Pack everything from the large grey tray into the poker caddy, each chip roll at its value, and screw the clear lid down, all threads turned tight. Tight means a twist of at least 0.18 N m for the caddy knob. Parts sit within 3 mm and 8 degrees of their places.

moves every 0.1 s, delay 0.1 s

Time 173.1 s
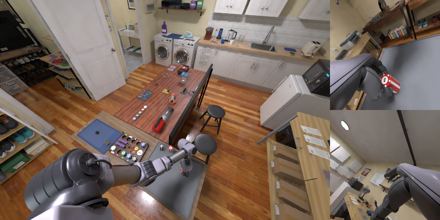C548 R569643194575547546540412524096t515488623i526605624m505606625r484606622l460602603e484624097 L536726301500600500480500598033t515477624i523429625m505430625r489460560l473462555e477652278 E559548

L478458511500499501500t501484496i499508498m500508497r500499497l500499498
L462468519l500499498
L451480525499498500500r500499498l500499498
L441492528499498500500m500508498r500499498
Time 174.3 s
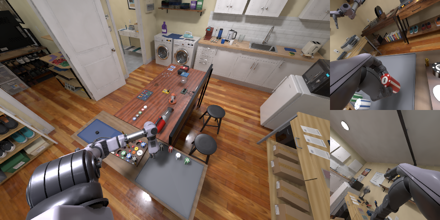C548 R569643194575547546540412525096t515488623i526605624m505606625r484606622l460602603e484624097 L470713327500600499476500597032t515476624i523429625m505430625r488457556l472460551e410636304 E559548

L434500517
L434499515500501500500
L432499514
L433499512500501500500
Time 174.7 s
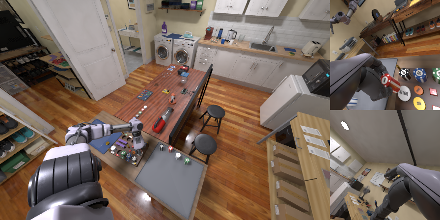C548 R568643194575547546540412525096t515488623i526605624m505606625r484606622l460602603e484624097 L443713334500600500476500597032t515476624i523429625m505430625r488457556l472460551e396615314 E559548

L433500510500501500500
L433499508500502500500
L435500506500502500500
L441506505500502501500
